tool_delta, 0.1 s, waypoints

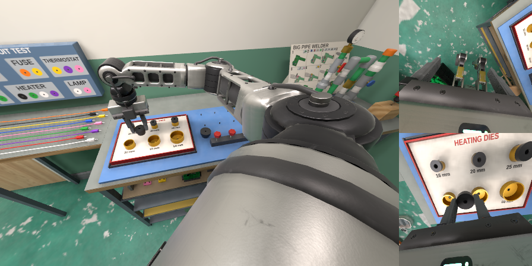R -231 354 370, 1 100 0, 95 0 30, 38. L -338 157 2, 0 100 0, 60 0 80, 110. Base. Head -53 46. Camera 1214, 0 72 70, 100 0 0

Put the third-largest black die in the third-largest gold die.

R489455506500500497490 L500500500 B500500500 E501500
